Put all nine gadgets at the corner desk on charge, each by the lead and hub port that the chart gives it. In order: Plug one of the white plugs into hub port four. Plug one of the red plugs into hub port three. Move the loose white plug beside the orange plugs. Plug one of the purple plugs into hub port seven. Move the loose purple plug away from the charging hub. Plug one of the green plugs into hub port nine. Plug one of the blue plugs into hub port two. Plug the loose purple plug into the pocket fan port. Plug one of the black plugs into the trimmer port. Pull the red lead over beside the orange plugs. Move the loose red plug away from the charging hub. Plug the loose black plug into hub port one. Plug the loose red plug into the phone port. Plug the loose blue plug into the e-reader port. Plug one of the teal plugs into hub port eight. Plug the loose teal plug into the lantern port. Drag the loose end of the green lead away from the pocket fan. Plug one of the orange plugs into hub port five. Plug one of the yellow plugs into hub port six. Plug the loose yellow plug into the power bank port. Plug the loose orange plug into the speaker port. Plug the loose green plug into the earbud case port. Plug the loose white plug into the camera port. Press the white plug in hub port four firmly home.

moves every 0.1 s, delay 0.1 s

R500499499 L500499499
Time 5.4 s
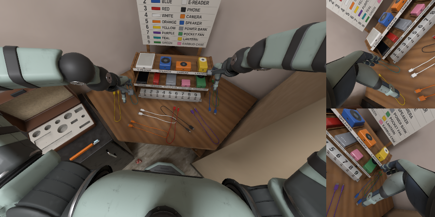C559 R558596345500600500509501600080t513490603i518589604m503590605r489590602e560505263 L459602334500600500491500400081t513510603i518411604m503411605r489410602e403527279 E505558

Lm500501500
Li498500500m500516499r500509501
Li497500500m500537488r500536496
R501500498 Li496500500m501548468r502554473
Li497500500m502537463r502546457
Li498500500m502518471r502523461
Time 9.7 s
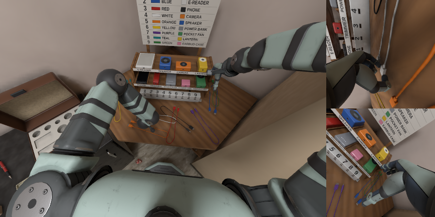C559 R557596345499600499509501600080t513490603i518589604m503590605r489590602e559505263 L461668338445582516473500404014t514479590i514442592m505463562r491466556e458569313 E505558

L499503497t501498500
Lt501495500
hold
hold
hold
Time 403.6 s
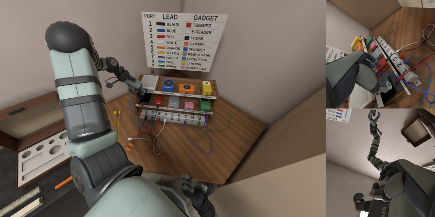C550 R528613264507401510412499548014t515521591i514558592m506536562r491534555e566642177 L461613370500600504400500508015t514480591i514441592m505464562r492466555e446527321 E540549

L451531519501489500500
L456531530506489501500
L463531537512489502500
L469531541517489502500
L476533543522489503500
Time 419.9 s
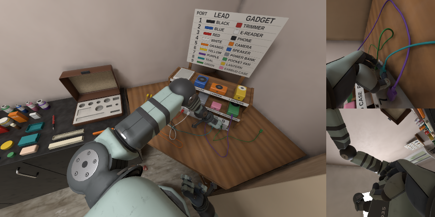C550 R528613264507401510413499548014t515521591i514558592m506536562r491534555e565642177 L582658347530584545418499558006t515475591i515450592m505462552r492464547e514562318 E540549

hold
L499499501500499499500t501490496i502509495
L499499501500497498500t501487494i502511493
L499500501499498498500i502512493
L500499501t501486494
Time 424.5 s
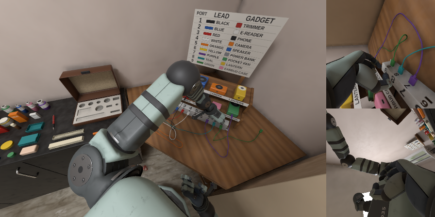C550 R528613264507401510412498548014t515521591i514558592m506536562r491534555e565642177 L576638346530584546423493563012t517478591i514444592m505464559r492465551e511543312 E540549

L444482508499499500500m500500502
L445483512499497500500r500500501
L448485513498493501500m500500501
L451488514496484502500
L455492514494476502500e476484499
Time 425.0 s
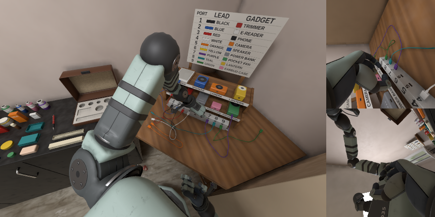C550 R528613264507401510412499548014t515521591i514558592m506536562r491534555e566642177 L548628351527585546420494559012t515478591i514444592m505464562r492466555e496529314 E540549

L457497515494472502500e479487500
L457502516494472502500e483492501
L457507516493472501500
L458511517493472500500
L459515517494472499500
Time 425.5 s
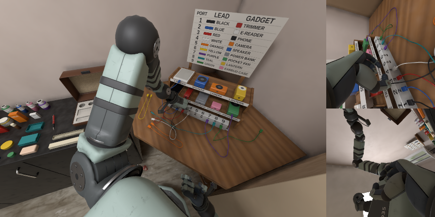C550 R528613264507401510412499548014t515521591i514558592m506536562r491534555e566642177 L524628359503590543401496516012t515478591i514444592m505464562r492466555e486523315 E540549

L460519516494472499500
L461521516494472498500
L460522517494472498500
L460521518494473497500
L461521518495473496500
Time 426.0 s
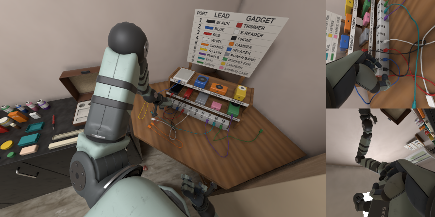C550 R528613264507401510413499548014t515521591i514558592m506536562r491534555e566642177 L502638368487595529406498466012t515478591i514444592m505464562r492466555e479528322 E540549

L462523517495472496500
L465525515496474496500
L473526511498483497500
L482525507499492499500
L491515503500497500500
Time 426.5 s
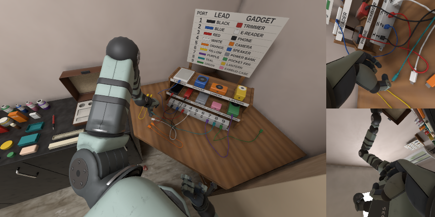C550 R528613264507401510413499548014t515521591i514558592m506536562r491534555e566642177 L483651377485598515430500429012t515478591i514444592m505464562r492466555e471538330 E540549

L498505500
hold
hold
hold
hold
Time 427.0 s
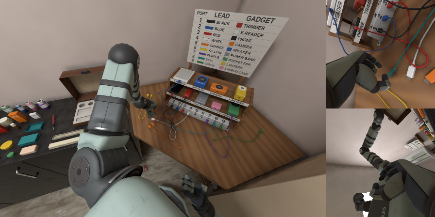C550 R528613264507401510413499548014t515521591i514558592m506536562r491534555e566642177 L481655378485598514432500427012t515478591i514444592m505464562r492466555e470542332 E540549

hold
L501499498
hold
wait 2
L502510499500501500500
L504520499500502499500
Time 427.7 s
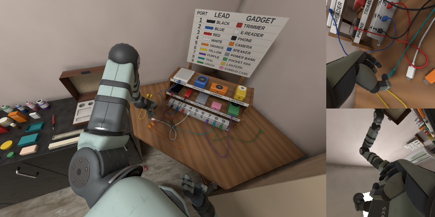C550 R528613264507401510413499548014t515521591i514558592m506536562r491534555e566642177 L481656378485598514432500427012t515478591i514444592m505464562r492466555e471542332 E540549

L503522499
L501518499
L500513499
L500508499t500498500i500502500
L501503499t500495500i501505500
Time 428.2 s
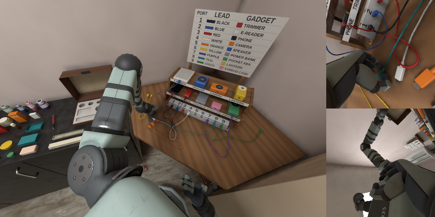C550 R528613264507401510413499548014t515521591i514558592m506536562r491534555e566642177 L482666377486598514431500428012t515478591i514444592m505464562r492466555e471551336 E540549

L500501498i501506500
Li501505500
Lt500498500i500505500
Li500505500
Lt500499500i500505500
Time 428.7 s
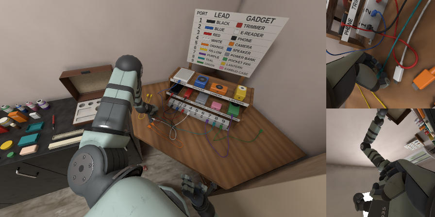C550 R528613264507401510413499548014t515521591i514558592m506536562r491534555e566642177 L482666378486598514431500428003t515473591i515450592m505464562r492466555e471552336 E540549

Lt500498500i501505500
Lt500496500i501505500
Lt500496500
Lt500499499i500501499
Lt500497497i500503497m500500498r500500498
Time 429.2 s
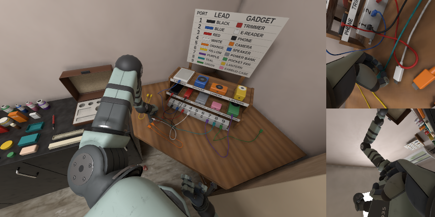C550 R528613264507401510413499548014t515521591i514558592m506536562r491534555e566642177 L482666378486598514431500428000t515471591i516455592m505464562r492466555e471552336 E540549

Lm500500497
Lt501495498i501504498r500500497
Lt501496499i501503499m500500497
Lt500498499i500502500m500500497r500500498
Lt500498499r500499498
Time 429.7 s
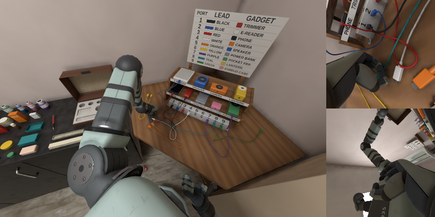C550 R528613264507401510413499548014t515521591i514558592m506536562r491534555e566642177 L482666377486598514431500428000t515470590i516456591m505464559r492466552e471552336 E540549

L500498499t500497499i500503499
L500494499t501494497i501505497m500499499
L501487499t501492496i501507496m500499498r500499498
L504477497
L507469494501501500500m500500498r500500498
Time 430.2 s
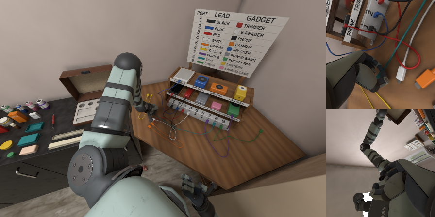C550 R528613264507401510413499548014t515521591i514558592m506536562r491534555e566642177 L483663377486598514431500428000t514470590i516456591m505463556r492465550e471550335 E540549

L509466486500505500500t501493497m500500498r500500498
L511466479500510500500
L512462472500514500500
L514457468499516499500
L516454466499517499500t501492496i501507496m500499499
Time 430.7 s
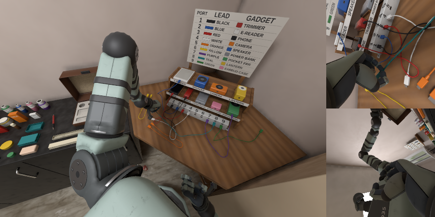C550 R528613264507401510413499548014t515521591i514558592m506536562r491534555e566642177 L488645368488598516420500440000t514470590i516456591m505463553r492464547e471534327 E540549

L517454467499517499500t501490496i502509495
L518455467499517499500t501489495i502510494
L518456468499517499500t502487493i503512492
L519456468499518500500t502486492i503514490
L519457469499517500500t503485491i504515489e506475457
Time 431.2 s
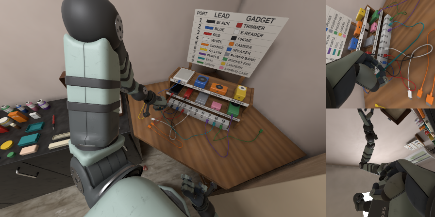C550 R528613264507401510412499548014t515521591i514558592m506536562r491534555e566642177 L498621351495598518405501467000t514468590i516456592m505462553r492464547e470515309 E540549

L517463473499514500500e517483462
L513472479499510500500t502489495i502511493r499499499e523491471
L507485489499506499500t503488494i503512492e516497485
L502495496t502492497i502508495e505500496
Lt502493497
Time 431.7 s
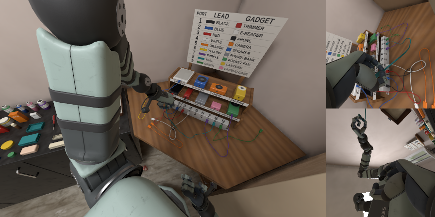C550 R528613264507401510412498548014t515521591i514558592m506536562r491534555e565642178 L504607341498598517401500486000t514468590i516457592m505462553r491463546e477507292 E540549

Li502508495
hold
hold
hold
hold
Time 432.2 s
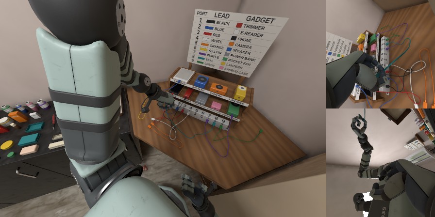C550 R528613264507401510413499548014t515521591i514558592m506536562r491534555e566642177 L504607341498599517401501486000t514469590i516456592m505462553r491463546e477507292 E540549

hold
hold
B500501497
B502502489
B503504476
B505506463
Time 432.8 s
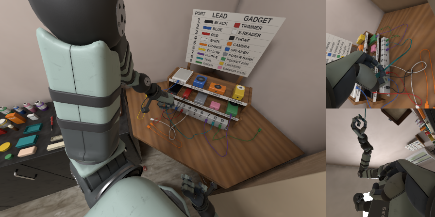C550 R528613264507401510413499548014t515521591i514558592m506536562r491534555e566643178 L504607341498599517401501486000t514469590i516456592m505462553r491463546e476507292 E540549

B506507451
B508509441
B509510433
B510511428
B510511424
